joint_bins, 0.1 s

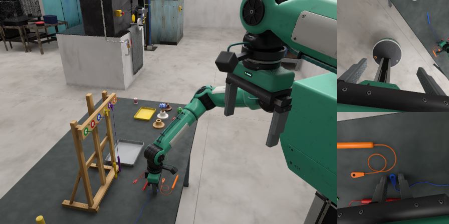R joints 4 67 -34 96 62 -66 55, 424 -515 13, 0 1 -100, 58 81 1, 24. L joints 130 14 -87 95 -50 98 -95, 424 -35 653, 0 0 -100, 0 -100 0, 110. Torso joints 786. Camera 752 264 914, -39 -78 -50, -89 45 1

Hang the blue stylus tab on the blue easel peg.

128 128 128 128 128 129 128 56 128 128 128 128 128 128 128 255 128
